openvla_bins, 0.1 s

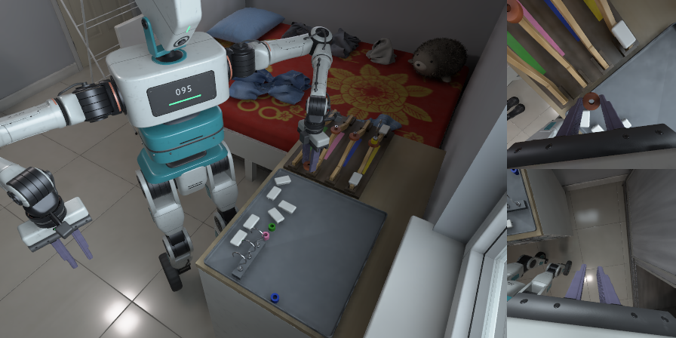R -424 217 848, 2 71 71, -77 46 -44, 26. L 206 -18 1285, 2 71 70, 43 63 -65, 40. Base. Camera 1772, -2 -71 -70

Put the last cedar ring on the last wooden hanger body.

128 128 128 128 128 128 52 128 128 128 128 128 128 0 128 128 130
